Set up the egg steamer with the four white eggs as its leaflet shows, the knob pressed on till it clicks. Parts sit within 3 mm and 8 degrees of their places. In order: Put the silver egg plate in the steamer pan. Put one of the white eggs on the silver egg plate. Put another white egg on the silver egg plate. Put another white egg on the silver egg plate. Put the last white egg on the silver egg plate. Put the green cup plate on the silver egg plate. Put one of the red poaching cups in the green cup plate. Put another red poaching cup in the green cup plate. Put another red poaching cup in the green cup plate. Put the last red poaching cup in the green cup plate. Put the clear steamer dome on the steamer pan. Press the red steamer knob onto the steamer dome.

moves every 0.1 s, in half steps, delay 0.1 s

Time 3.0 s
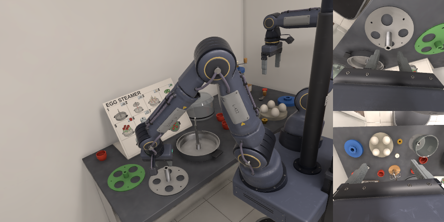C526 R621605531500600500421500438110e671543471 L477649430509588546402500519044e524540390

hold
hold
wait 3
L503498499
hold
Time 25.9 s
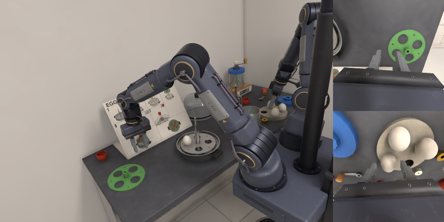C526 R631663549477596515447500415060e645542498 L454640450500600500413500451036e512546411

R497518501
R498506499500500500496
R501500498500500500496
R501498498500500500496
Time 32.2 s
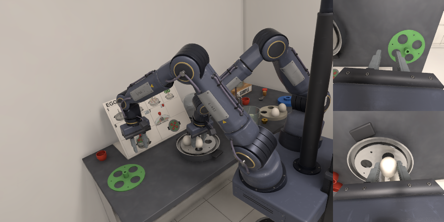C526 R515658468487596524412500453042e584552449 L453640450500600500413500451036e512546411

R503518499
R503512499
hold
hold
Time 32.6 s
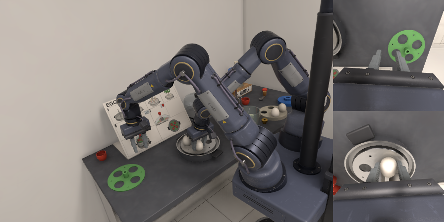C526 R515661468487596524412500453042e582553449 L453640450500600500413500451036e512546411

R502498501
hold
R502500501502500501512
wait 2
R503498499
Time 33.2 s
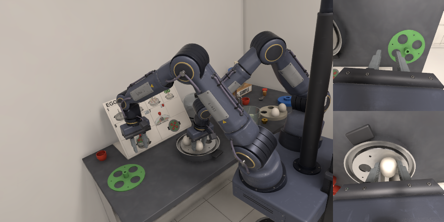C526 R515661468487596525412500453054e582553448 L453640450500600500413500451036e512546411

hold
hold
hold
R507478494
R509456489500500500503
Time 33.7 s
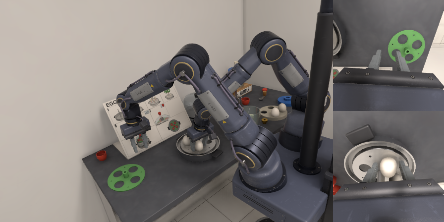C526 R515660468487596525412500453054e583553448 L453640450500600500413500451036e512546411

R514440489
R521440492500498500506
R542446508500492500500
R565458526500488500500
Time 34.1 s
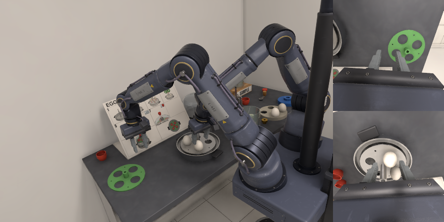C526 R520648467486596524413500450060e592546450 L453640450500600500413500451036e512546411

R583464539500484500500
R592468545500480500500
R594472545500478500500
R595474548500476500500
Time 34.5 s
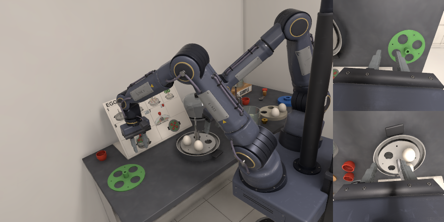C526 R537641476483596522421500439060e610537460 L453640450500600500413500451036e512546411

R596476549501476498500
R596476551501474498500
R596476549501474498500
R596478549500474500500
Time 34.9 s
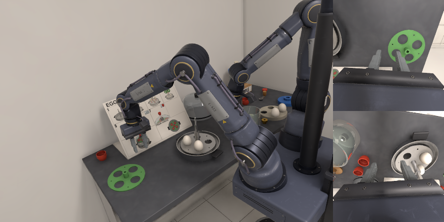C526 R557636486479596518434500425060e633534472 L453640450500600500413500451036e512546411

R597482547500472500500
R597486547501472498500
R595488546501472498500
R597492547501472498500
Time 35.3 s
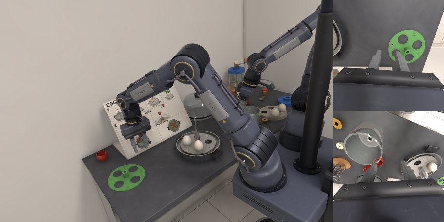C526 R577633496476596513451500413060e660540483 L454640450500600500413500451036e512546411

R600498546501472498500e628568526
R598504545501474498500e619576517
R597512547501474498500e611582507
R596518549501474498500
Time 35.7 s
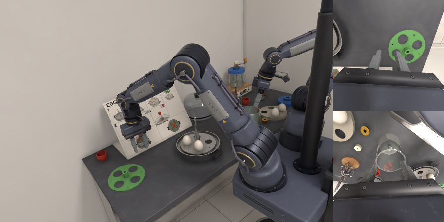C526 R597634506473596508469499405060e687557487 L454640450500600500413500451036e512546411

R595526548501476498500
R590532548503478499500e571576479
R589538550503478499500e559572476
R585542550501480498500e546564479
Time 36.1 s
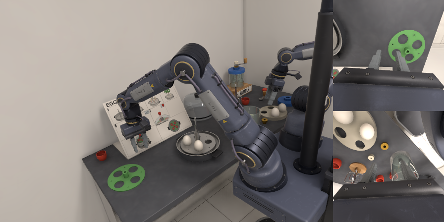C526 R616641517472596504487500401060e703574483 L454640450500600500413500451036e512546411

R576544546501484498500e533552484
R567544540502488496500e525544489
R548538530502492496500e515528496
R531530520
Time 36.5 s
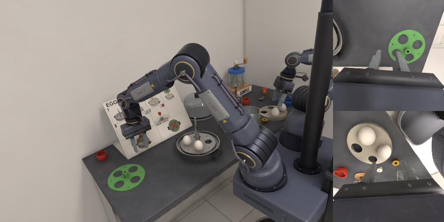C526 R629650525472596501497500400060e709584480 L454640450500600500413500451036e512546411

R515514511
hold
hold
hold
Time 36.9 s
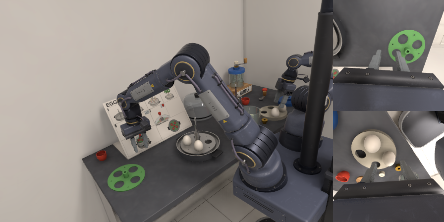C526 R631652526473596501497500400060e710585480 L454640450500600500413500451036e512546411

hold
hold
R499500497
hold
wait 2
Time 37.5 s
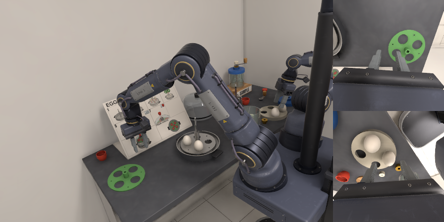C526 R631653526473596501497500400060e709584480 L454640450500600500413500451036e512546411

R495516498
R488534497
R486544498499500502500
R487546501499500502496
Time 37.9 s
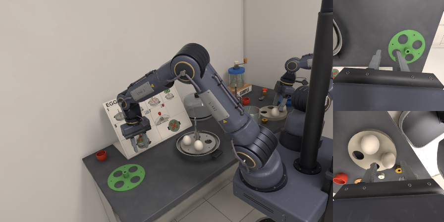C526 R629659526472596501497500400060e709585484 L454640450500600500413500451036e512546411

R487542499
R490534498e498514525
R495518498
R498504499502500501496
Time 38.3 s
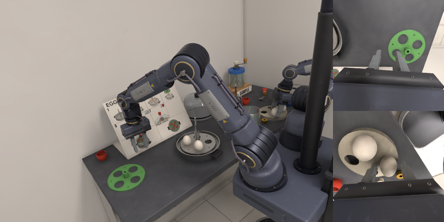C526 R626666526472596500497499400056e708587489 L454640450500600500413500451036e512546411

R501498498501500498496
R501498498501500498496
R501498498500500500496
R501500498500500500496
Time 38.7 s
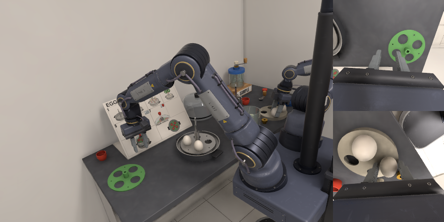C526 R626666526472596501497500400048e708587489 L454640450500600500413500451036e512546411

R503500499500500500496
R501498498500500500496
R501498498500500500496
R501494498500500500496
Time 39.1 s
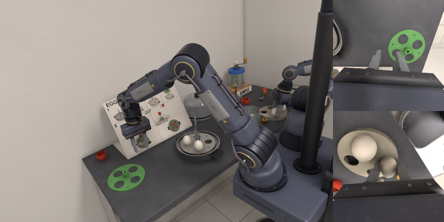C526 R626666526473596501497500400042e708587489 L454640450500600500413500451036e512546411

R501476498
R497454497502500501496
R482430486
R466414474e486466492
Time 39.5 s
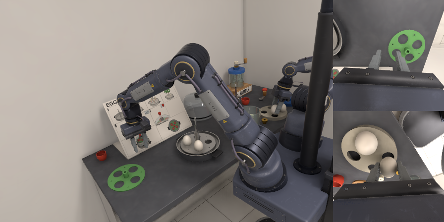C526 R625657525472596501497501400041e707583486 L454640450500600500413500451036e512546411

R450414465e481464505
R439418460e474462515
R432428455e464456523
R424434454e455450528
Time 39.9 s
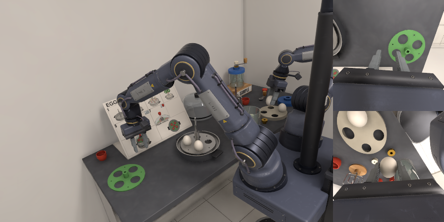C526 R613640518473596502497501400041e701574488 L454640450500600500413500451036e512546411

R417444450e442440532
R411454450e429432528
R408466451e417424520
R404476449e402418505
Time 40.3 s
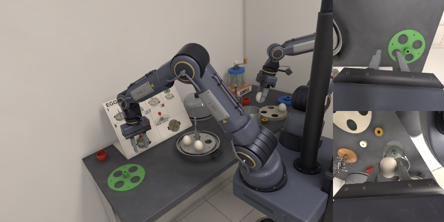C526 R595631508473596501497501400041e686559494 L454640450500600500413500451036e512546411

R402490450e387412483
R399500451499500502500e370408454
R398510453
R400518458
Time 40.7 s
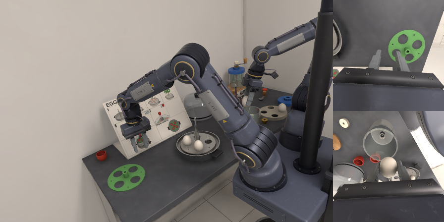C526 R574631497473596501497500400041e659540484 L454640450500600500413500451036e512546411

R403526462
R402534464
R406538465
R406540465
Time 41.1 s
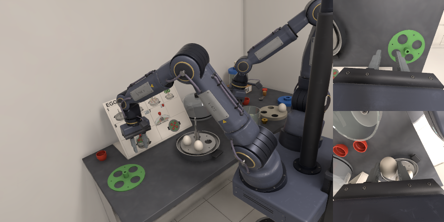C526 R554638489473596501497500400041e629534467 L453640450500600500413500451036e512546411

R404542465
R406542465
R417544470
R430542476
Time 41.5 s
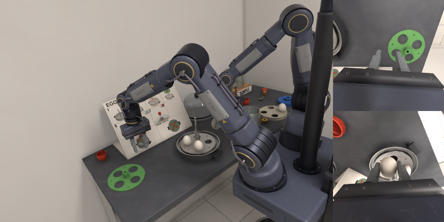C526 R535647482473596501497500400041e606538461 L453640450500600500413500451036e512546411

R454538484e440526487
R474532491
R491516496
R498504499
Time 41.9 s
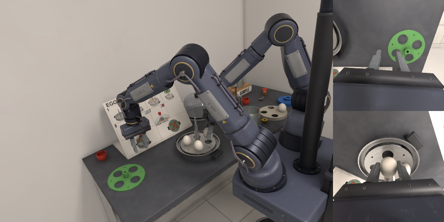C526 R527654479473596501497500400041e597543459 L453640450500600500413500451036e512546411

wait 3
R504498502
hold
R504498502
hold
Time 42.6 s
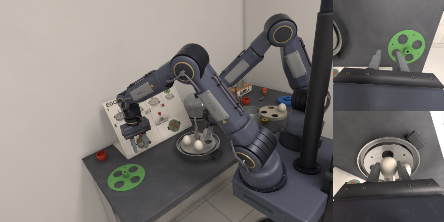C526 R527654479472596501497500400041e596543460 L453640450500600500413500451036e512546411

hold
R504512502
R502524501
R502528501
R503522499
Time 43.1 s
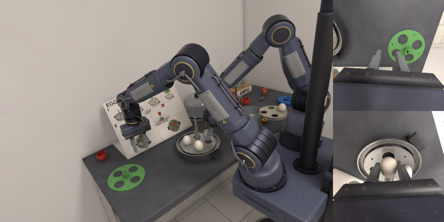C526 R527657480473596501497500400041e594544461 L453640450500600500413500451036e512546411

R504518500
R503512499
hold
hold
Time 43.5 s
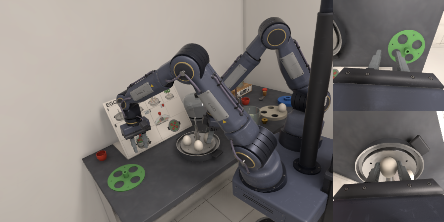C526 R528661480473596501497500400041e592545462 L453640450500600500413500451036e512546411

hold
R502498501500502500513
hold
R503500499500500500500
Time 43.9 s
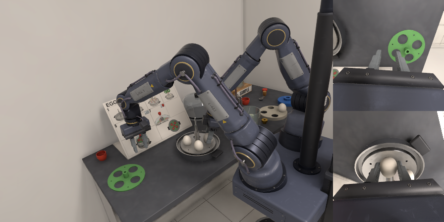C526 R528661480473596501496500400041e592545461 L453640450500600500413500451036e512546411

hold
hold
hold
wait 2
R509476500
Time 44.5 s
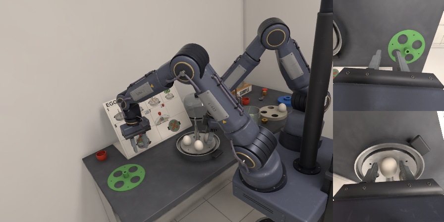C526 R528661480473596501497500400054e592545462 L453640450500600500413500451036e512546411

R515452500500500500506
R525434502500502500500
R533436510500506500500
R548448534499512497500
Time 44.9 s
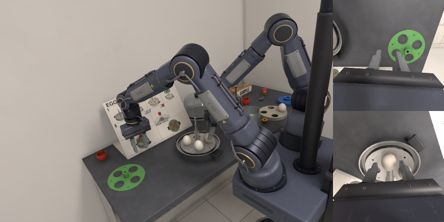C526 R531651480473596501496500400054e602540460 L453640450500600500413500451036e512546411

R564462559500518496500
R574480574501524494500e540486513
R578490582499528493500e533490514
R577494584499530493500e524494519
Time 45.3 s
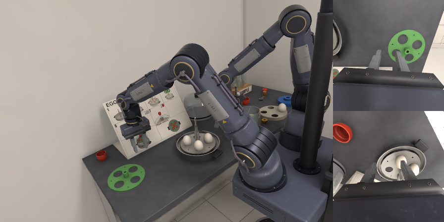C526 R544645493476597504481500402060e612537463 L453640450500600500413500451036e512546411

R576494590499532493500e519496521
R576494590499532493500
R573494587497534492500
R578492582497536492500
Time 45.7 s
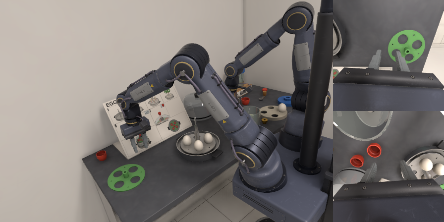C526 R559643511482598507460500408060e616536469 L453640450500600500413500451036e512546411

R581492579497536492500
R589494572497536492500e507500518
R596500560497536492500e509500515
R605506544494536493500e516498514
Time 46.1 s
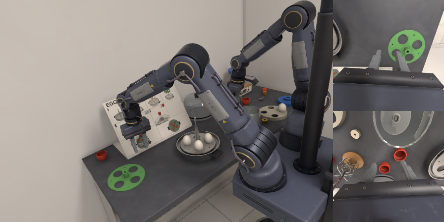C526 R576642528490599508437500422060e619536473 L453640450500600500413500451036e512546411

R610510529493536495500
R613514517494536493500
R614516509496534494500
R611514505495530496500
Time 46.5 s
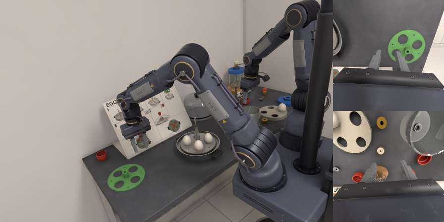C526 R599645534496600506419500441060e625535475 L454640450500600500413500451036e512546411

R612514503495530496500
R615514502493528495500e526500511
R612512503495526496500e524502515
R603512504495522498500e528502517
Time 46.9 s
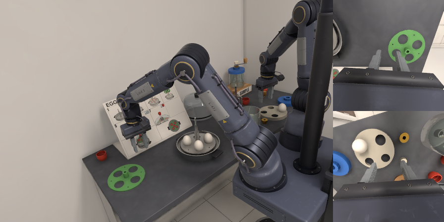C526 R622648535499600502409500460060e633535478 L454640450500600500413500451036e512546411

R591514503496516498500
R567516501
R545516502501502498500
R523510502
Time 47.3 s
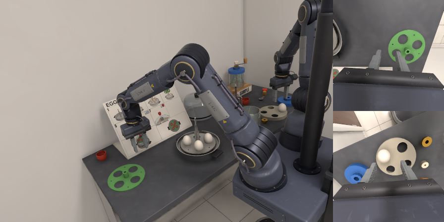C526 R639651535499600500405499469060e639536482 L454640450500600500413500451036e512546411

hold
R501498498
hold
hold
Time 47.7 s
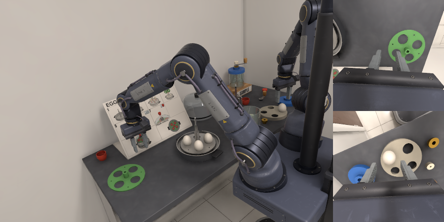C526 R641652536500600500405500469060e639536482 L454640450500600500413500451036e512546411

hold
hold
hold
R499500497
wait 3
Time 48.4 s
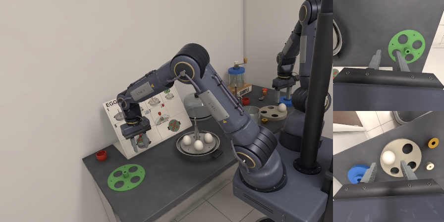C526 R641652536500600500405500469060e639536482 L454640450500600500413500451036e512546411

R501516498
R501536498
R503548499
R503548499500500500496
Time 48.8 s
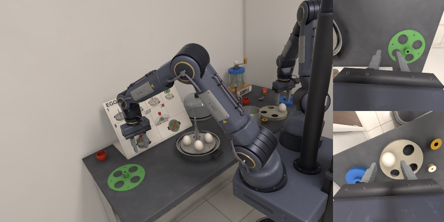C526 R641659536500600500405500469060e637538488 L454640450500600500413500451036e512546411

R502544496
R502536496
R501520498
R503506499500500500496
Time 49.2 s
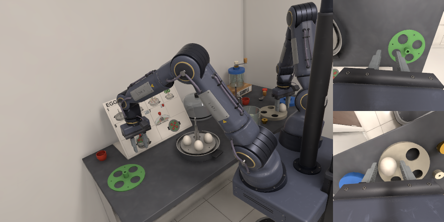C526 R641666535500600500405500468056e633540496 L454640450500600500413500451036e512546411

hold
R501498498500500500496
hold
R501498498500500500496
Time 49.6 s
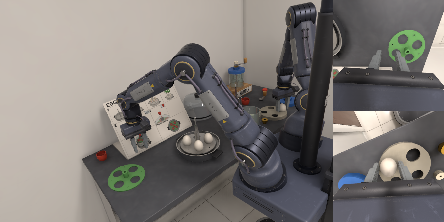C526 R641666535500600500405500468048e633540496 L454640450500600500413500451036e512546411

hold
R502500501502500501496
hold
R501500498500500500496
